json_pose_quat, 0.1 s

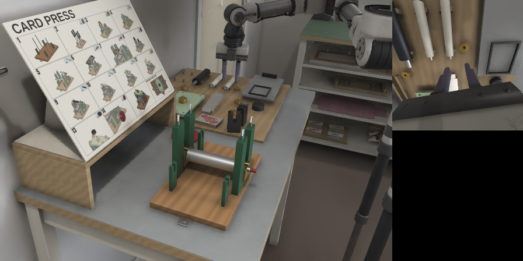R 691 -145 74, 0 -1 -100, -98 -18 0, 34. Base. Camera 357 1095 550, 30 -82 -48, -93 -37 4
{"arm": {"position": [0.691, -0.145, 0.074], "rotation": [0.005, 0.769, -0.639, 0.004], "gripper": 0.034}, "base": [0.000, 0.000, 0.000]}

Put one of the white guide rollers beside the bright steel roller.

{"arm": {"position": [0.699, -0.179, 0.071], "rotation": [0.001, 0.743, -0.669, 0.005]}}
